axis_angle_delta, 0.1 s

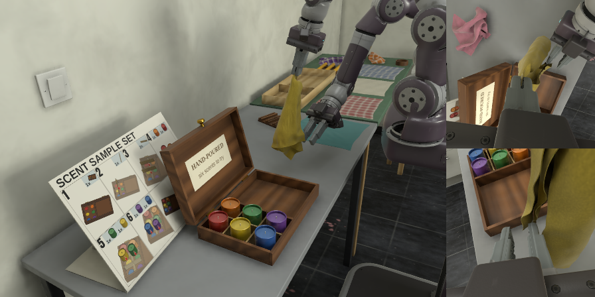R 357 116 138, 21 81 -55, 97 -25 0, 22. L 407 102 350, 26 -1 -97, -97 0 -26, 2. Base. Camera 16 1147 650, 48 -75 -45, -85 -52 -6

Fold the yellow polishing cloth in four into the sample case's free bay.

right position: 0.3 1.1 0.0; rotation: 0.79 -0.14 -0.60 0.1
left position: 0.0 0.0 0.0; gripper: 0.2
base: 0.0 0.0 0.0
